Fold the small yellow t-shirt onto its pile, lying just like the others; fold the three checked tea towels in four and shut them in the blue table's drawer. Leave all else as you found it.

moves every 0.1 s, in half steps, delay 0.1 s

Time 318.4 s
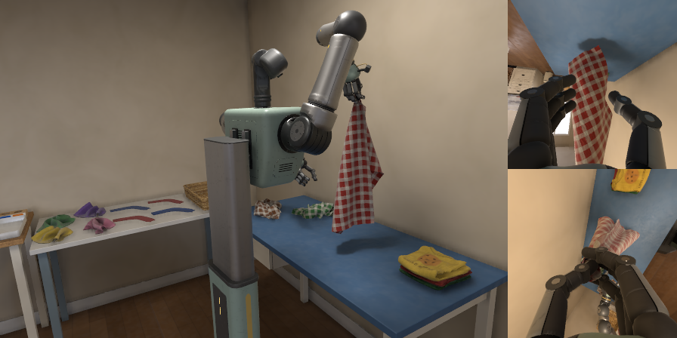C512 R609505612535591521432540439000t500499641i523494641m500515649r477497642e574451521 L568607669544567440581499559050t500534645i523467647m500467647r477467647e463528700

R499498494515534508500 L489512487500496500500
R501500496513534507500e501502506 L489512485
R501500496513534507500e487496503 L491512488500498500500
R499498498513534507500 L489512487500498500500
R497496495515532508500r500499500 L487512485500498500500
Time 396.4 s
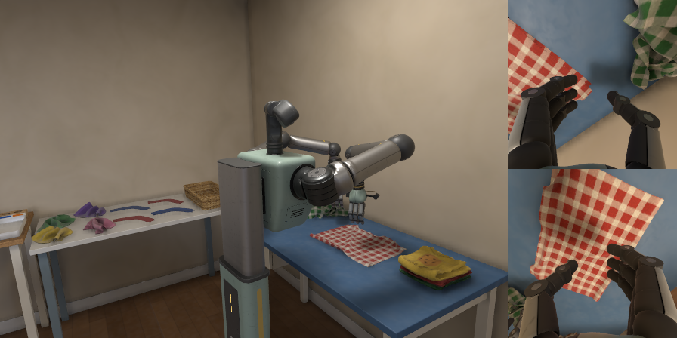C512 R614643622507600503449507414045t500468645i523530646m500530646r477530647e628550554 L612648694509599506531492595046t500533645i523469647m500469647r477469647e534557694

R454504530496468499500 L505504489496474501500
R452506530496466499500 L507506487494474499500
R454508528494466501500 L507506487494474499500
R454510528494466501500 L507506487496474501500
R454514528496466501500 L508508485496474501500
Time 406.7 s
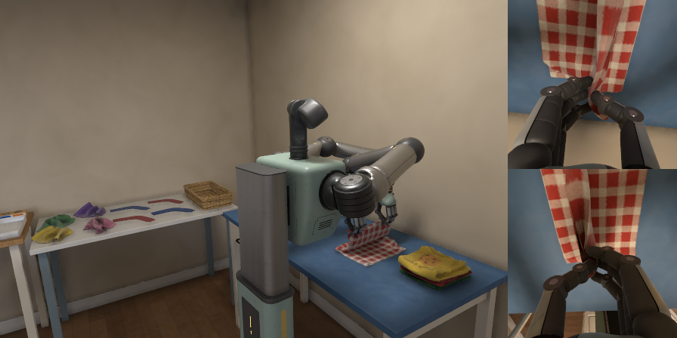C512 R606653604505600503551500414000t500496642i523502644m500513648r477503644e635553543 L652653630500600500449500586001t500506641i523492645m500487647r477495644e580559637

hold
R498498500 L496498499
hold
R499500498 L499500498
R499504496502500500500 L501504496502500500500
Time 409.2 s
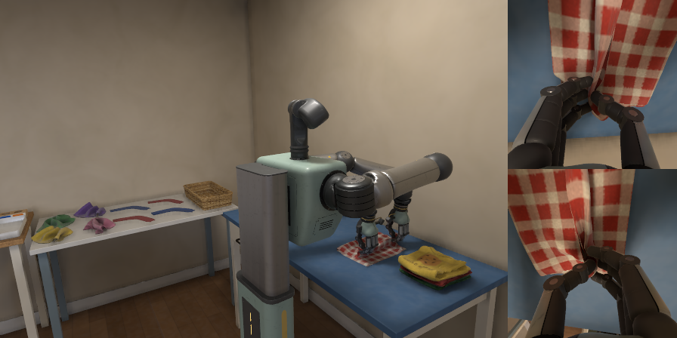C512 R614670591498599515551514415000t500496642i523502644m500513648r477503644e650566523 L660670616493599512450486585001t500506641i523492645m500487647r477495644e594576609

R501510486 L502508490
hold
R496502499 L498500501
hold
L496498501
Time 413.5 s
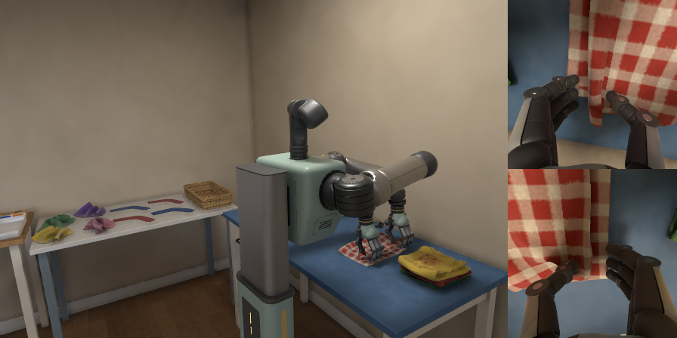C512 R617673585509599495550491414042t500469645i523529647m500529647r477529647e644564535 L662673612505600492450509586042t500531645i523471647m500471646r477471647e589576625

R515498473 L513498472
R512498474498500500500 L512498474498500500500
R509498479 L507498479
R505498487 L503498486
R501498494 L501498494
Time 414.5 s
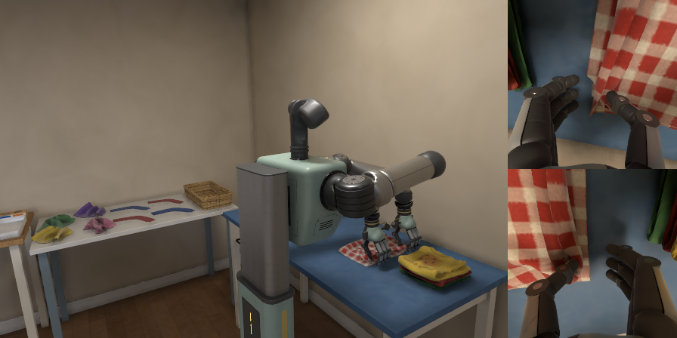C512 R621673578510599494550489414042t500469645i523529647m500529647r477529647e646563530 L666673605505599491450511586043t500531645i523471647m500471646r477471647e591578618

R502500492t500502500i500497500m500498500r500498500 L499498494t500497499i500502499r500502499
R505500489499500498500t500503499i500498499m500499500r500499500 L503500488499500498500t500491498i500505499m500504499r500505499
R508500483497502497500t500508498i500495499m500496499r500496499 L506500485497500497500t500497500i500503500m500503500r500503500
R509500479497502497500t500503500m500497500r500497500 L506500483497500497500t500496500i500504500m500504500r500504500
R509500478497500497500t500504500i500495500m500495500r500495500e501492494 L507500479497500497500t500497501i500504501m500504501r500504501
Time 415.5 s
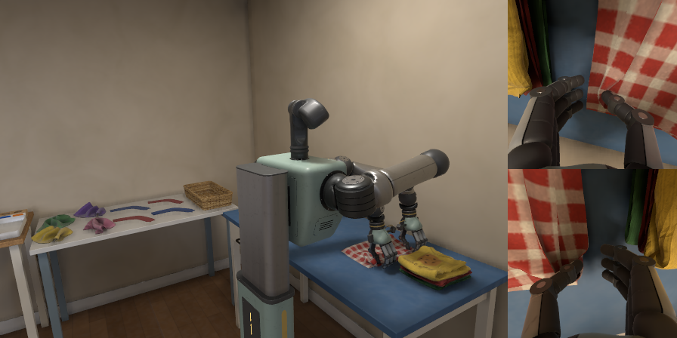C512 R626673570513598488549483415025t500478644i523520646m500521646r477521646e648561527 L671673596508599486450516585025t500522645i523480647m500479646r477480647e593580613

R499480496t500503500i500498500m500497500r500498500 L499478496t500497499i500502499m500502500r500502499
R499474498t500496502i500501501m500501501r500501501 L497472497t500503501i500498500m500500501r500499500
R499472498 L494474499
R499478498m500501500 L496478499t500502501r500498501
R498486500i500501500 L496484499
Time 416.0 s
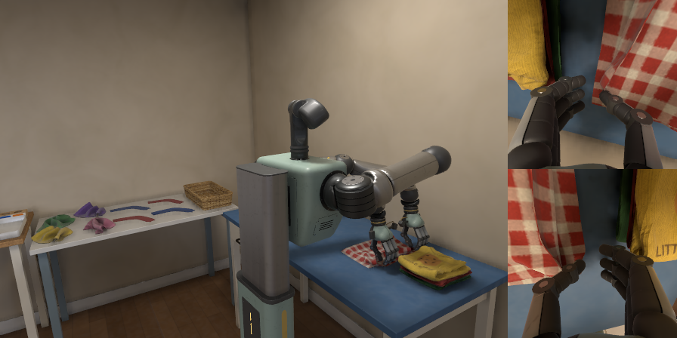C512 R626668569513598487549482415023t500479645i523519647m500520647r477520647e648557525 L672668596508599485450517585023t500521644i523480646m500480647r477481646e593576613

R498492501 L496492499
Le501494496
hold
hold
hold
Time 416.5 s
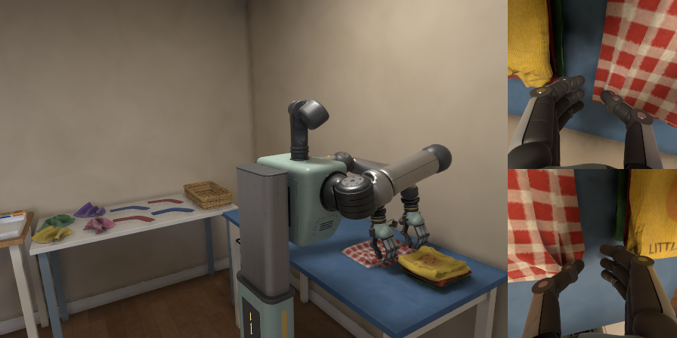C512 R626667569513598487549482415024t500478645i523520647m500520646r477520647e648557525 L672666595508599485450517585024t500522645i523480646m500480647r477480647e593575613

hold
hold
R499490498502502500500e499488498 L491490504500502500500m500499500
R497478495503506503500t500499500i500501500m500502500r500501500e501476486 L486478507502504500500t500501500i500499501m500498500r500499500
R496460491503510503500e504470472 L480458514506510501500
R495444485505514505500e508468457 L472444522508514502500t500502500i500498500r500498500
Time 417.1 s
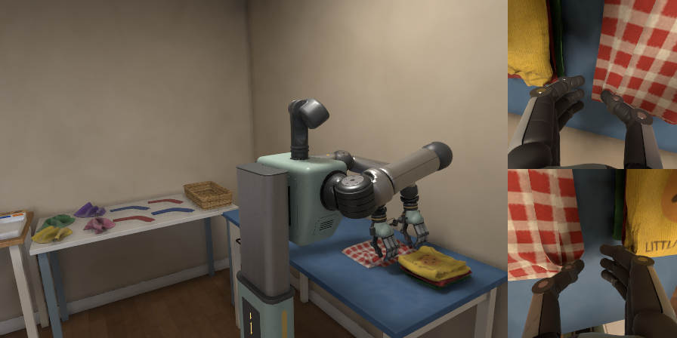C512 R626664568512599488547484413025t500478645i523520647m500521646r477521647e648553522 L671664597508599486452516586025t500522645i523479647m500479647r477480647e592571616

R494436482506518508500t500498500i500502500m500502500r500502500e508466447 L465434529508518502500t500502500i500498500m500498500r500498500
R495438478508520508500m500501500r500501500e506462440 L457436535510522502500i500499500m500499500
R493450478507520506500t500497500i500502500m500502500r500502500e502468449 L450450538510524502500t500502500i500498500m500498500r500498500
R495460478503520503500t500499500m500501500e504478458 L447462543508526500500i500499500
R495470478501518502500t500498500i500502500m500502500r500502500e504490466 L446470545504528499500t500502500i500498500m500498500r500498500
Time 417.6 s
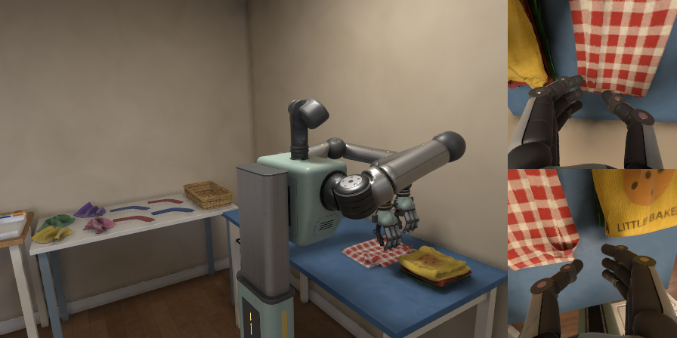C512 R625649563505600493532492406029t500476645i523523647m500523647r477523647e649543507 L660649605505600494470508595030t500524645i523477647m500477647r477477647e585557628

R495472478501516502500m500501500e502486464 L445470549504530499500
R494474474502516500500t500498500i500502500m500502500r500502500e502488464 L442472548506530499500t500502500i500498500m500498500r500498500
R496474472504518501500i500501500m500501500r500501500 L438474547506528499500t500501500m500499500r500499500
R496476472504518501500t500498500i500502500m500502500r500502500 L435476548504528501500t500502500i500498500m500499500r500499500
R496478472502518500500t500499500i500501500m500501500r500501500 L435478550504530501500t500501500i500499500
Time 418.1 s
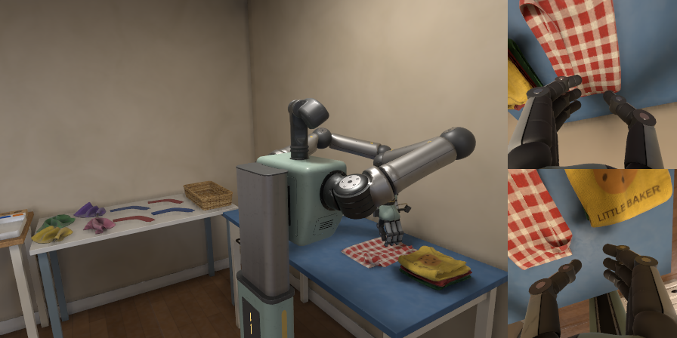C512 R625642556502600496516495401033t500474645i523525647m500525647r477525647e650541496 L645641619505600497496503600034t500526645i523475647m500475647r477475647e571547643

R498480473502518500500t500498500i500502500m500502500r500502500e494482464 L434480554506530499500t500502500i500498500m500498500r500498500
R498482473502518500500t500499500i500501500m500501500e487472466 L431482556506528499500t500501500i500499500m500499500r500499500
R497482470502518500500t500498500i500502500m500502500e490478465 L425484556504528499500t500502500i500498500m500498500r500498500
R497486470502516500500t500499500i500501500m500501500 L423486558504528499500t500501500i500499500
R497490470502516500500t500498500i500502500m500502500r500502500 L422488562506530499500t500502500i500498500m500498500r500498500
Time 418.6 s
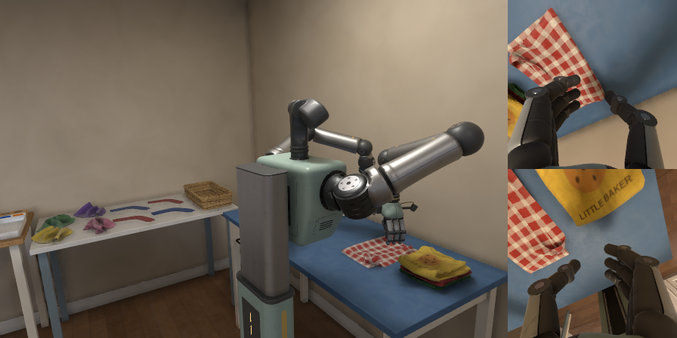C512 R624637549501600497500498400037t500472645i523527647m500527647r477527647e648536486 L627637634506600501524498597037t500528645i523473647m500473647r477473647e553541656

R499490469502518500500t500499500i500501500m500501500r500501500 L422490562506530499500t500501500i500499500
R501492471504516501500t500498500i500501500m500501500r500502500 L425494556504526499500t500502500i500499500
R500496473502514500500m500501500 L433496550504522499500
R498498481502510500500 L451496536504516501500
R499498487 L470498522502508500500
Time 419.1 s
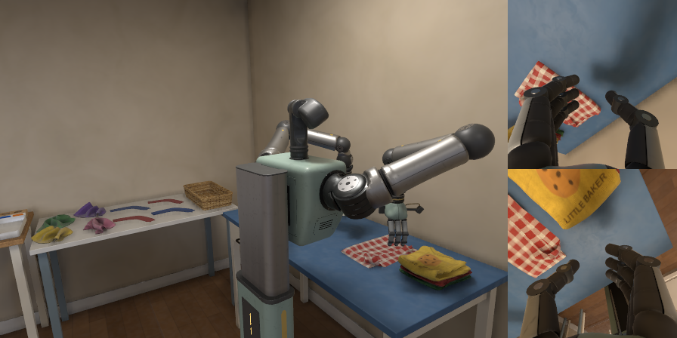C512 R625635541500600500485500401041t500470645i523528647m500528647r477529647e648537476 L608635649508600504546493588041t500530645i523472647m500472647r477472647e533541665

R501498494500502500500 L488500509502504500500
hold
R498500500 L499498498
hold
hold
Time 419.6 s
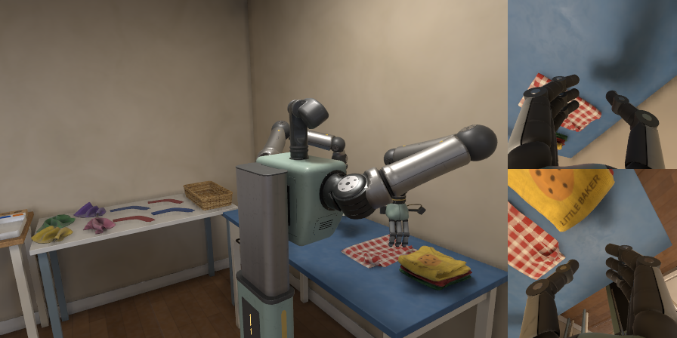C512 R625635541500600500484500401041t500470645i523528647m500529647r477529647e648538475 L606635651507600505549492587041t500530645i523472647m500472647r477472647e532541666

hold
L500498498
hold
hold
L500498500
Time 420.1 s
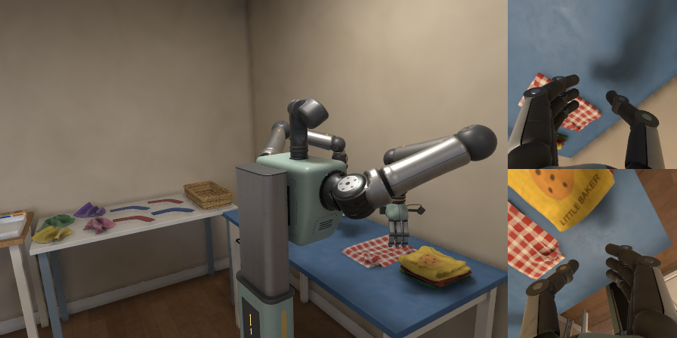C512 R625635541500600500484500401041t500470645i523528647m500529647r477529647e648537476 L606635651507600505549492587041t500531645i523472647m500472647r477472647e532541666

hold
hold
B498501500
B493504500
B486509500
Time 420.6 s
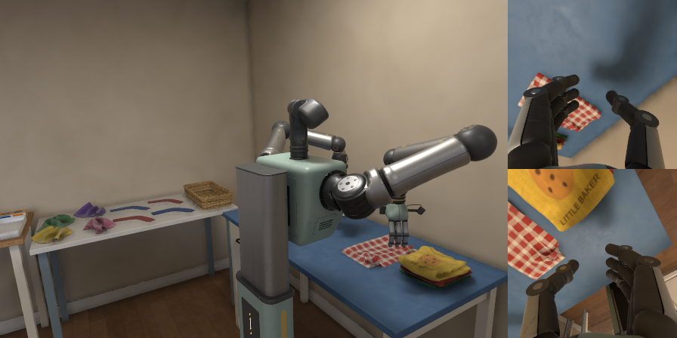C512 R624636541500600500484500401041t500470645i523528647m500529647r477529647e646537475 L605635651507600505549493587041t500531645i523472647m500472647r477472647e531541666

L492496498 B478514500
B470518500
B463522500
B458525500
B452529500
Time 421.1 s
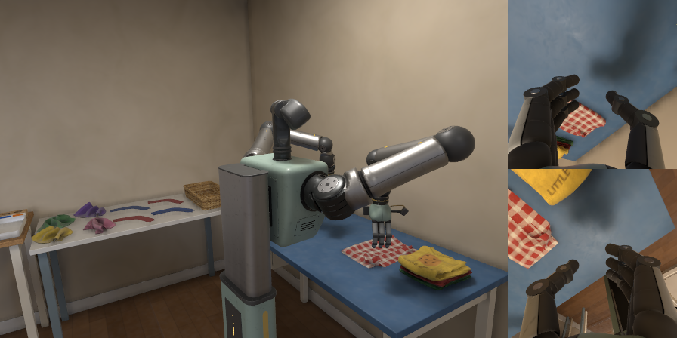C512 R604635540500600500484500401041t500470645i523528647m500529647r477529647e627537475 L585635651507600505549492587041t500531645i523472647m500472647r477472647e511541666

B448531501
B444534501
B443534500
B440536500
B440536500
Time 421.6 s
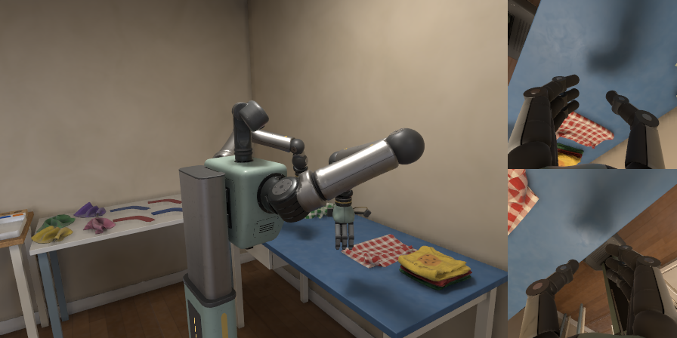C512 R569635540500600500484500401041t500470645i523528647m500529647r477529647e592537475 L549635651507600505549492587041t500531645i523472647m500472647r477472647e476541666

B440537501
B442535501
B444534501
B447532500
B452529500
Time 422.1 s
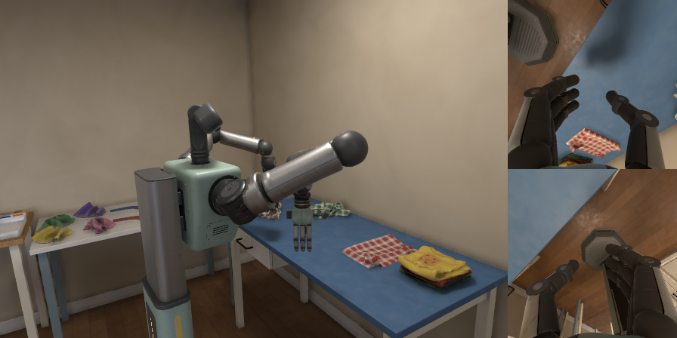C512 R532635541501600500484500401041t500470645i523528647m500529647r477529647e556538475 L513635651508600505549492587041t500531645i523472647m500472647r477472647e439541665

B457526500
B463522500
B470518500
B477514500
B484510500
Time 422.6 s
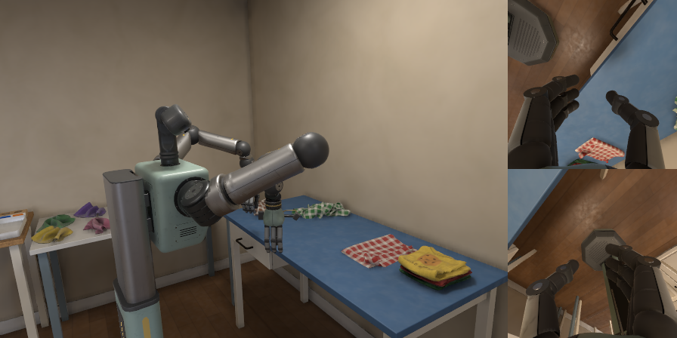C512 R510635540501600500484500401041t500470645i523528647m500529647r477529647e534538475 L490635651508600505549492587041t500531645i523472647m500472647r477472647e417541665

R503500497 B491505500
hold
hold
hold
hold
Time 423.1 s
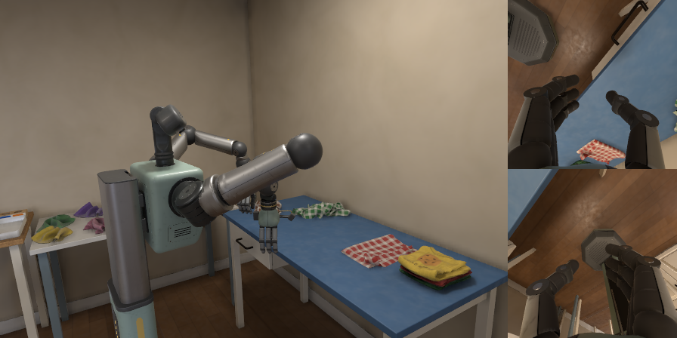C512 R508636540500600500484500401041t500470645i523528647m500529647r477529647e531538475 L489635651507600505549493587041t500531645i523472647m500472647r477472647e415541665

hold
L487502501503502497500
L482508508505504495500
L468518515509506490500
L456528522514510485500
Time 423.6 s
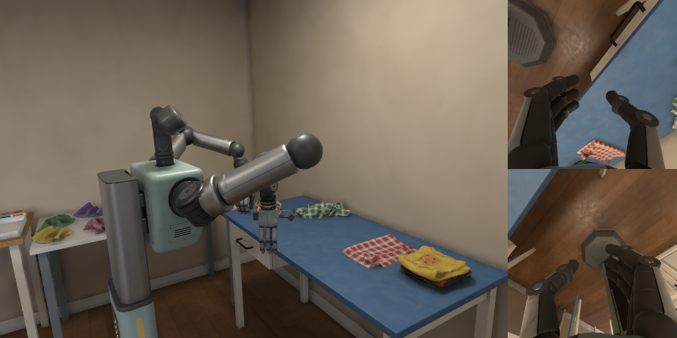C512 R508635540500600500484500401041t500470645i523528647m500529647r477529647e531537475 L485637653512599508551487585041t500531645i523472647m500472647r477472647e409543667

L445536526517514479500
L440540527520514476500e404566531
L442544528520514476500e395590529
L444548530520516476500e385594516
L450546529520516476500e387590500
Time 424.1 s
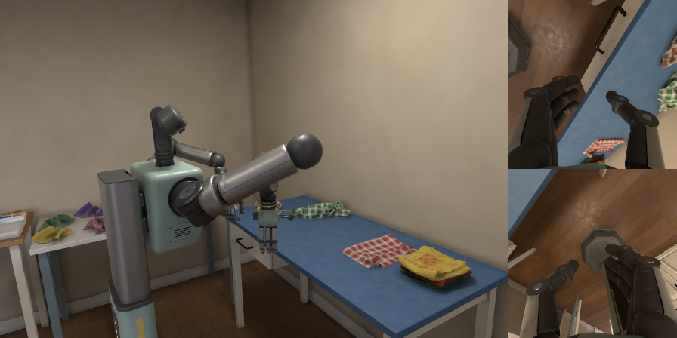C512 R508635540500600500484500401041t500470645i523528647m500529647r477529647e531538475 L470650662536590523556459572041t500531645i523472647m500472647r477472647e382561674

L455548526522514476500t500499500e382586487
L460550523522514476500e380576470
L464548522520514476500i500501500m500501500r500501500
L470548522520512478500
L475548519520510478500t500499500
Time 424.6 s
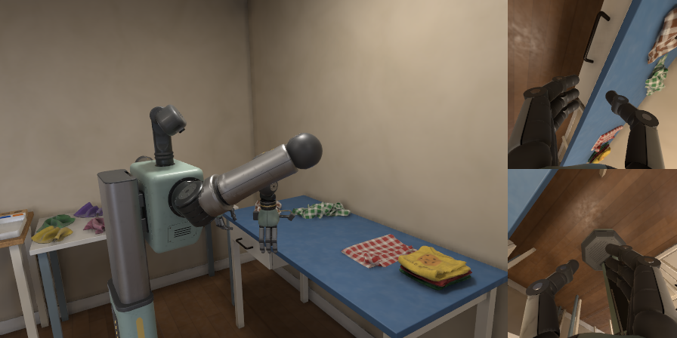C512 R508635540500600500484500401041t500470645i523528647m500529647r477529647e531538475 L461662668555577532554438557040t500530645i523472647m500472647r477472647e351579665

L479546518520508478500
L481546518520508478500
L484548517522508478500t500499500i500501500m500501500
L483554519522508476500
L483558519522510476500t500499500r500501500e572530533
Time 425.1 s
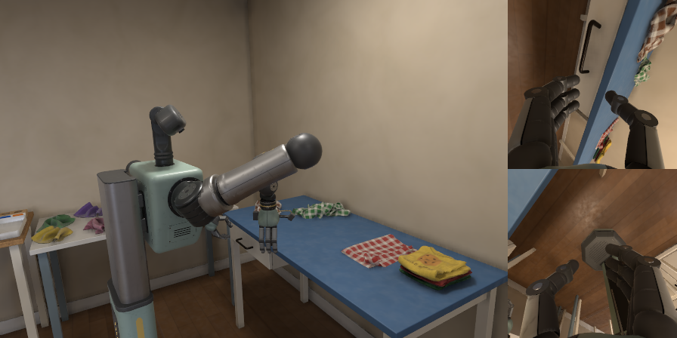C512 R508635540500600500484500401041t500470645i523528647m500529647r477529647e531538475 L456676674570558540543420541038t500529645i523473647m500473647r477473647e350583665

L483560519524510475500e576556528
L484562517524510475500i500501500m500501500e572578517
L487570520527508471500t500499500r500501500e573604505
L496568524525508473500e562616488
L517558533522504476500t500498500i500501500m500501500r500501500e551606477
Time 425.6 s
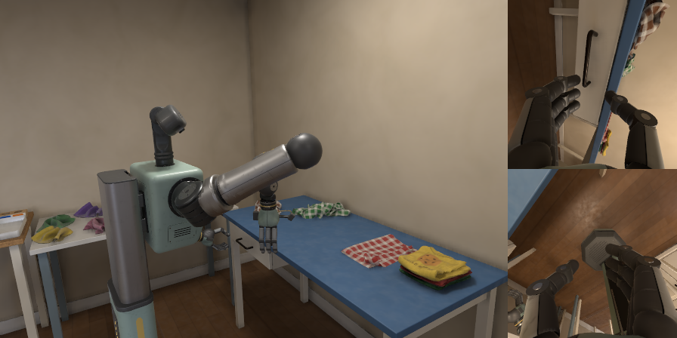C512 R508635540500600500484500401041t500470645i523528647m500529647r477529647e531538475 L453692680584532544526405518037t500528645i523474647m500474647r477474647e368603668

L534546537519502480500e542594471
L534534531511500486500t500499500e527570473
L522520520508500492500
L510508509
hold
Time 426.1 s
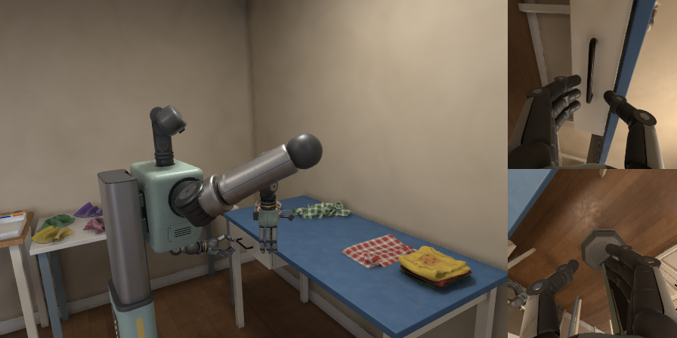C512 R508635540500600500484500401041t500470645i523528647m500529647r477529647e531538475 L460700687588517545515401507035t500527645i523474647m500475647r477474647e375619662

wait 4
L500498500
hold
L500498498
hold
hold
L504500501i500501500r500501500
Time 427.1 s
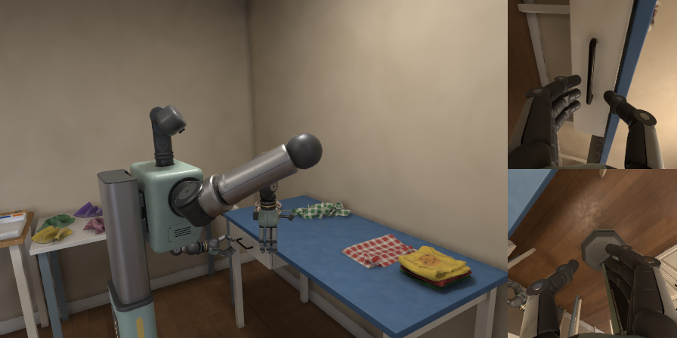C512 R508635540500600500484500401041t500470645i523528647m500529647r477529647e531538475 L460701688587517545515401508035t500527645i523474647m500475647r477474647e375619662

L511502505t500499500m500501500
L524504512
L533506518r500501500
L542510524i500501500
L547510527500502500500
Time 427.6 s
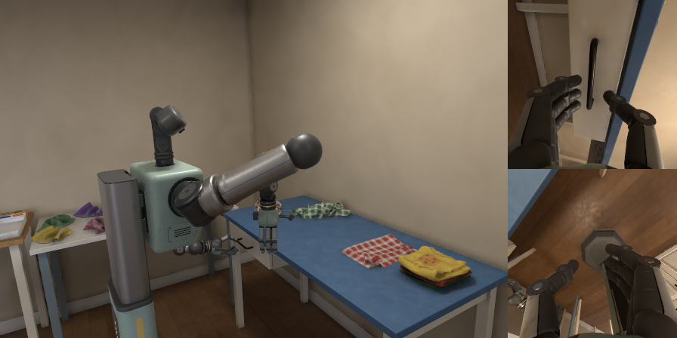C512 R508635540500600500484500401041t500470645i523528647m500529647r477529647e531538475 L466702691588517545515401508033t500526645i523475647m500475647r477475647e379622661

L546508523
L541504520
L528502513
L515500506
L506498501
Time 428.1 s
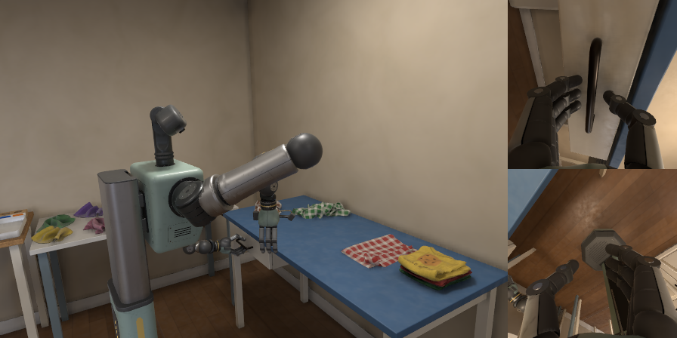C512 R508635540500600500484500401041t500470645i523528647m500529647r477529647e531538475 L477705697588517544515401508033t500526645i523476647m500475647r477476647e384624660

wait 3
Lt500499500i500501500m500501500r500501500
Lt500495498i500503499m500503499r500503499
Lt500498500i500502500m500502500r500502500
Lt500497499m500502499r500502499
Lt500492498i500504499m500504499r500504499
Lt500498500i500502500m500503500r500503500
